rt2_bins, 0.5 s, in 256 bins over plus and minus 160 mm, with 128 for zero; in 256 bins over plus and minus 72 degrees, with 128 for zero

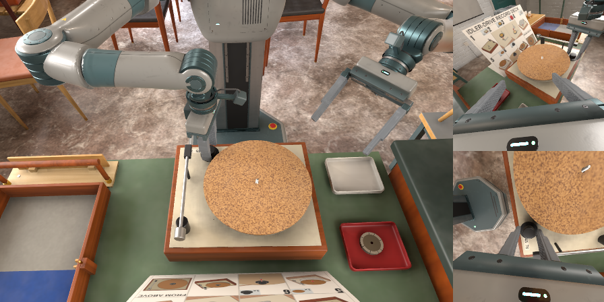R 533 -94 883, 0 0 -100, 96 -27 0, 44. L 582 220 995, 54 -61 -58, -75 -66 0, 128. Base. Camera 1012 -30 1514, -60 -2 -80, 1 100 -4

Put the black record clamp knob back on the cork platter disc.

0 128 127 127 128 128 128 167 128 128 128 128 128 128 0 128 128 128
